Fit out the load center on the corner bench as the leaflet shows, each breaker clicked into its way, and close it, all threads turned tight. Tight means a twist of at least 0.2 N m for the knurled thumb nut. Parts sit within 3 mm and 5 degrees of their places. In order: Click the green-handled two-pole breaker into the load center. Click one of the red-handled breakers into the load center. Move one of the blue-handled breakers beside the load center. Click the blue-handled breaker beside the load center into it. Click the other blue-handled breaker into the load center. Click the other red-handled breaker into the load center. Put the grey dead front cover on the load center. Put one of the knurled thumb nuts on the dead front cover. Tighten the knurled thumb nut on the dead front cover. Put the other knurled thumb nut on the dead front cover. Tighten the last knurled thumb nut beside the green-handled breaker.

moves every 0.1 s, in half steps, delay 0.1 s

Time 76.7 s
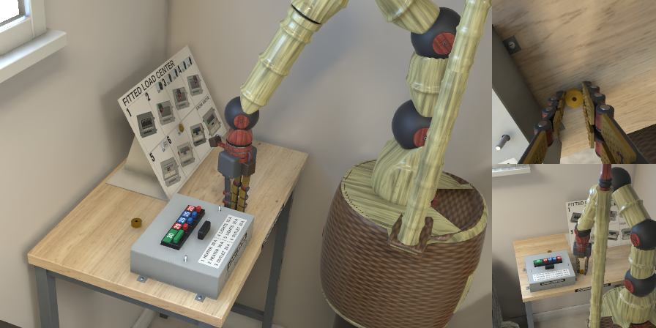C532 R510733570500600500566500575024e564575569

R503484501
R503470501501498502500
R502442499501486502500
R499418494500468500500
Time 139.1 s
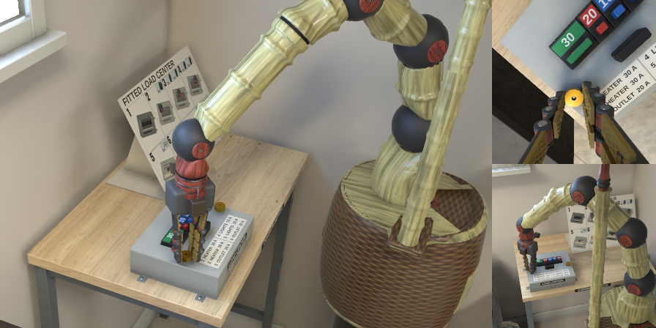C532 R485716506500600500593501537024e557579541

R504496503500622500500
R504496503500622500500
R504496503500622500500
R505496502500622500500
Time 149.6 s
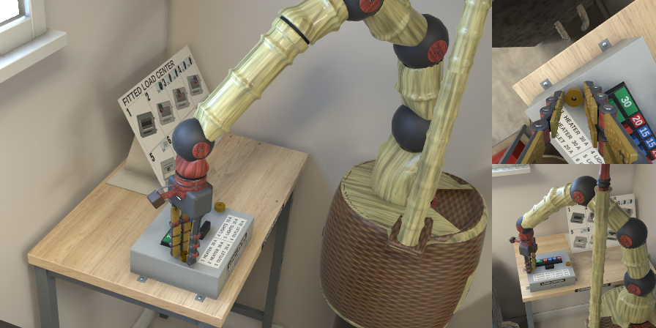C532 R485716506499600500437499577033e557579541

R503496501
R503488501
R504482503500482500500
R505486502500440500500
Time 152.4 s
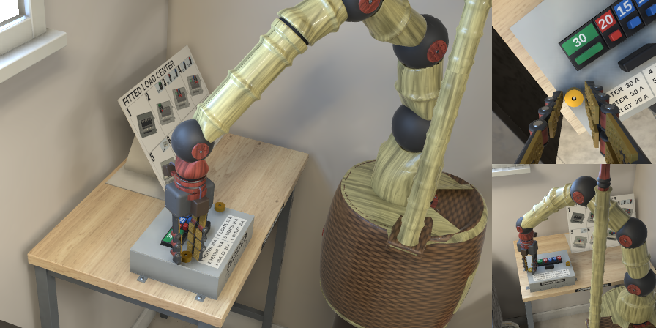C532 R485716506500600500577500563032e557579540

hold
R503496501500500500500
R503496501500500500468
hold
hold
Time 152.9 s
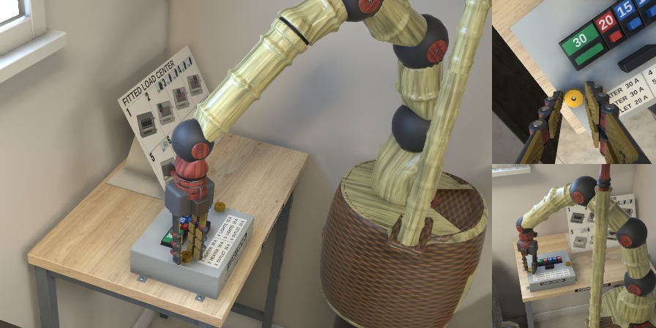C532 R485716506500600500577500563032e557579541

hold
hold
hold
hold
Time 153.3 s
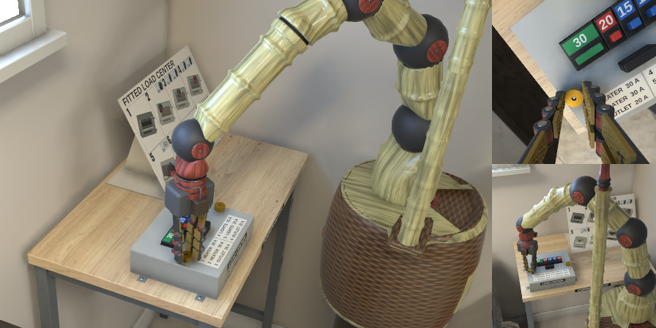C532 R485716506500600500578500563025e557579541

hold
hold
hold
R503496501500502500500
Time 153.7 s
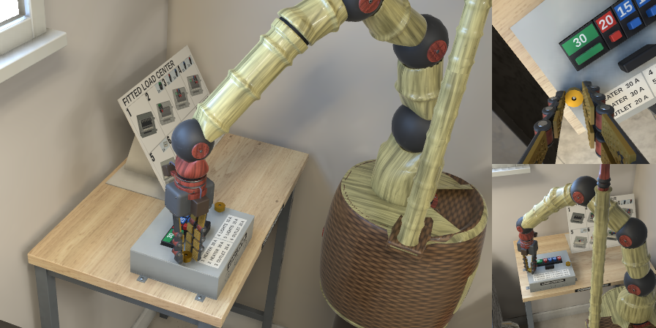C532 R485716506500600500578500563024e557579541

R503496501500536500500
R503496501500580500500
R503496501500606500500
R504496503500612500500
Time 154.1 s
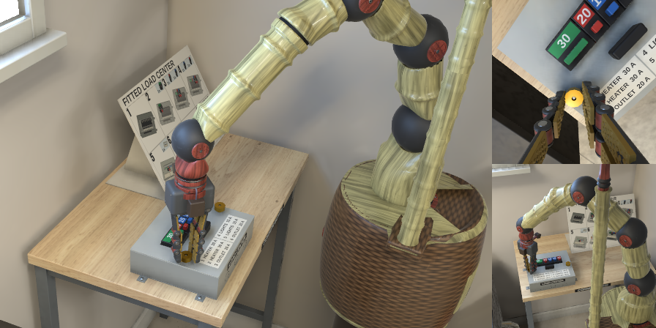C532 R485716506500600500595500531024e557579541

R504496503500614500500
R504496503500614500500
R504496503500614500500
R504496503500614500500
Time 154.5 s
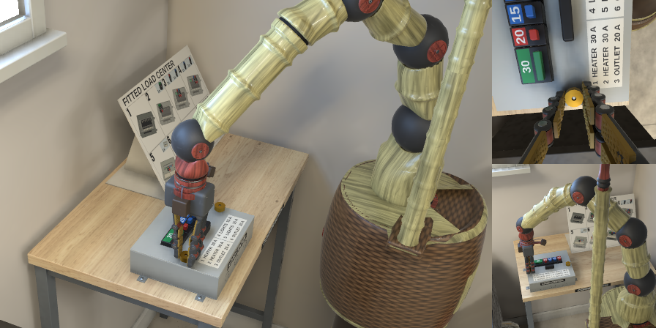C532 R485716506500600500588500453024e557579541

R504496503500614500500
R504496503500614500500
R504496503500614500500
R504496503500614500500
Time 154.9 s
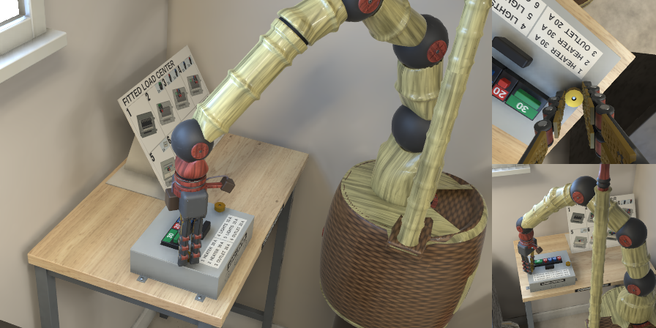C532 R485716506500600500527500404024e557579541

R504496503500614500500
R504496503500614500500
R504496503500614500500
R504496503500614500500
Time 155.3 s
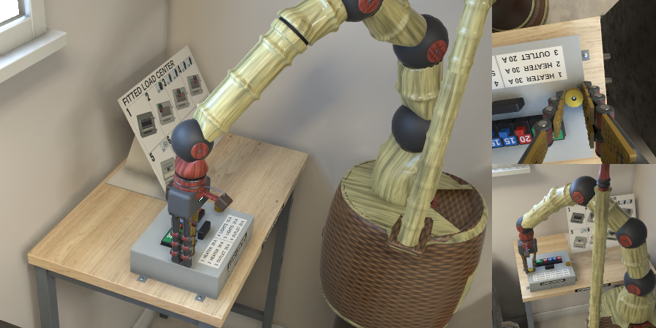C532 R485716506500600500448500414024e557579541

R503496501500614500500
R503496501500614500500
R503496501500614500500
R503496501500612500500
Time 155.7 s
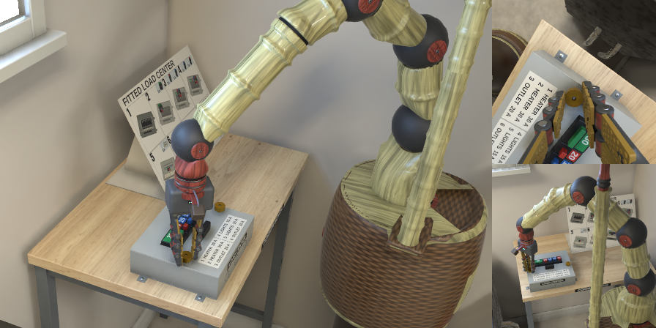C532 R485716506500600500402500479024e557579541

R503496501500596500500
R503496501500578500500
R503496501500554500500
R503496501500536500500
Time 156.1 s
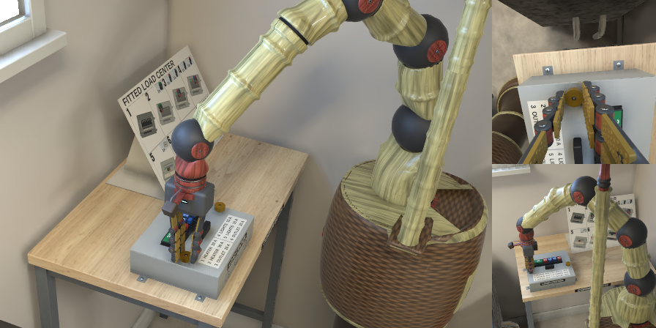C532 R485716506500600500409500541024e557579541

R503496501500520500500
hold
hold
hold
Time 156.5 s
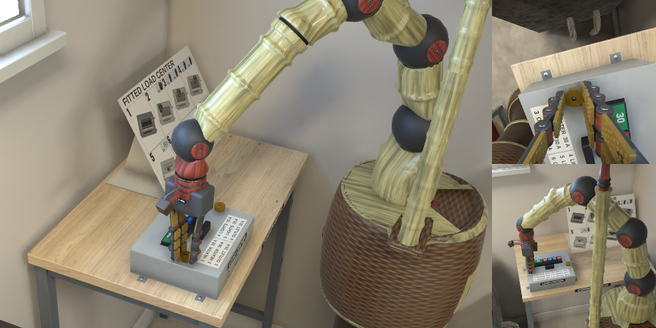C532 R485716506500600500414500552024e557579541

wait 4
R503498501500518500500
R503498501500534500500
R503498501500538500500
R504498500500534500500
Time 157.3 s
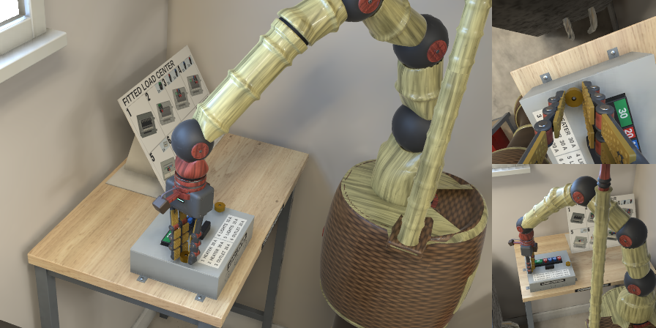C532 R485716506500600500422500563024e557579541

R504498500500522500500
hold
hold
R503498501500504500510
R503498501500504500509
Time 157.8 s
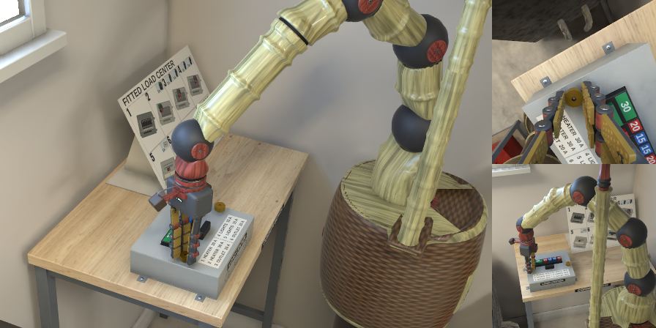C532 R485716506500600500430500571024e557579540

hold
R503496501500502500500
hold
hold
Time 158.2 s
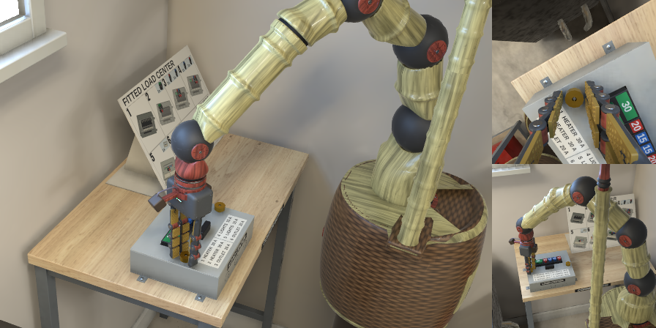C532 R485716506500600500431500572033e557579540

R503494501
R503484501
R503468501
R503444501
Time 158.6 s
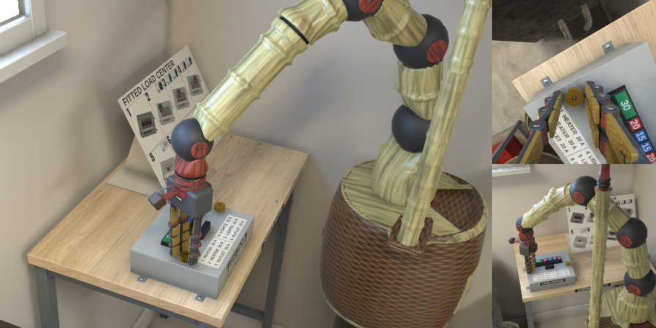C532 R485715506500600500431500572033e557579541

R503428501
R504436503
R504456503
R503478501
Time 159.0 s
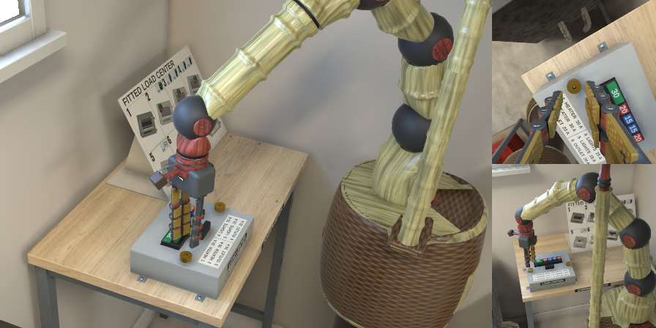C532 R485703506500600500431500572033e562574543

hold
hold
hold
R510488506500500500540
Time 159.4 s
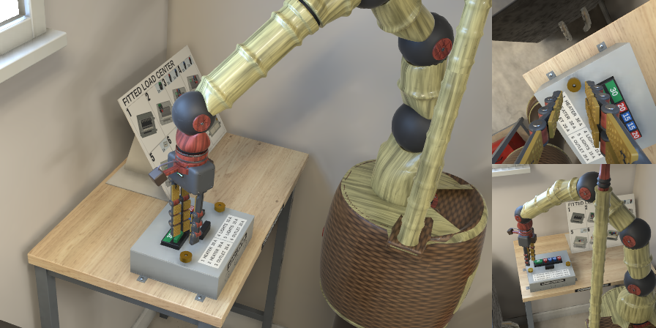C532 R485701506500600500431500572033e563573543

R520478512500500500540
R535458524500500500540
R550444535500500500540
R557434540500500500540
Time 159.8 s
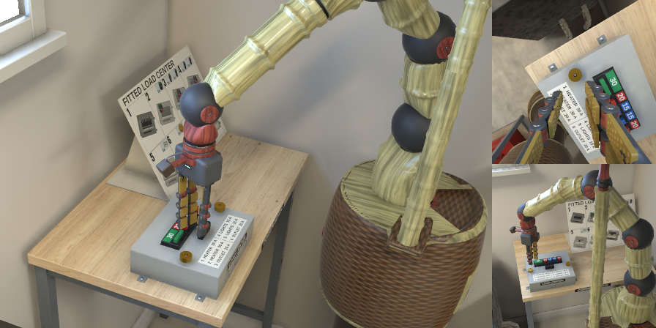C532 R490696509500600500431500572033e567570546

R557436540500500500540
R543452529500500500540
R526470518502500499540
R511486508501500497540
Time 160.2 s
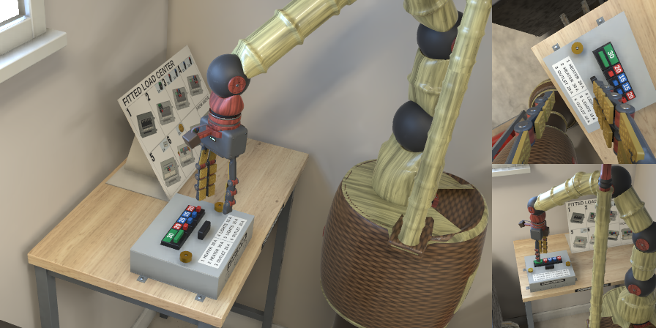C532 R500685516499600499431500572061e581562553

R505494502501500497540
R503496501500500500540
R504496503500500500540
R505496502500500500540
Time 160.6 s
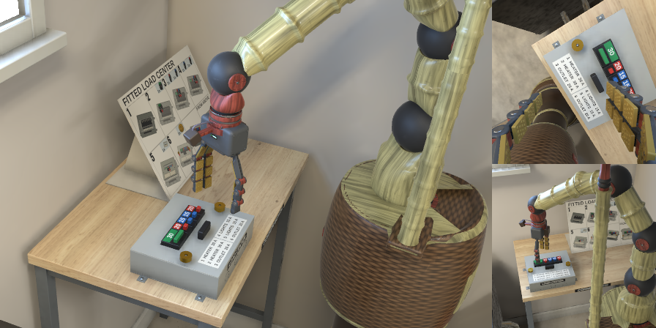C532 R500685516500600500431500572097e582562553

hold
R503496501
hold
hold
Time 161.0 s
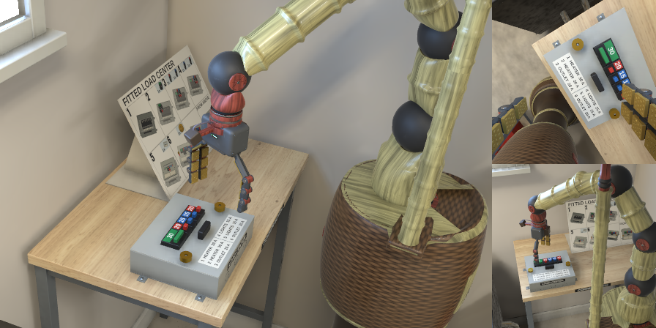C532 R500685517500600500431500572131e582562553

hold
hold
hold
hold
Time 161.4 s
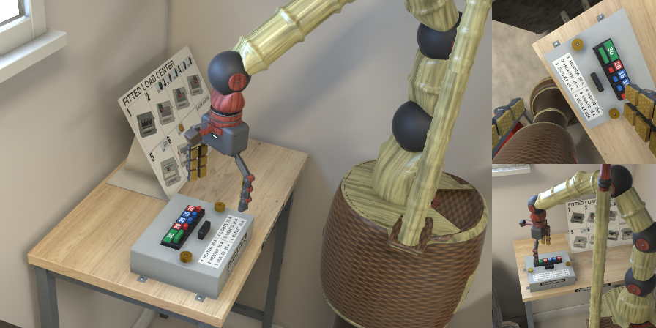C532 R500684517500600500431500572132e582562553

hold
hold
hold
hold
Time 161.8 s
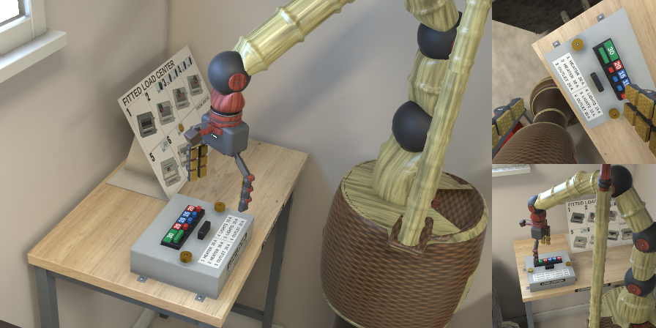C532 R500684517500600500431500572132e582562553

done
